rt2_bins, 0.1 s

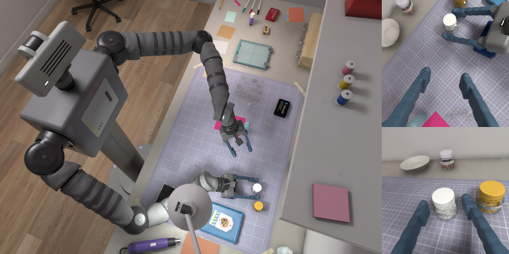R 743 2 20, 87 29 -39, 32 -95 1, 62. L 635 120 127, 43 -18 -88, -80 -52 -29, 56. Camera 628 -320 1262, -20 38 -90, 94 34 -6

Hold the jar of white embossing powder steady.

0 128 128 128 128 128 128 209 128 128 128 128 128 128 140
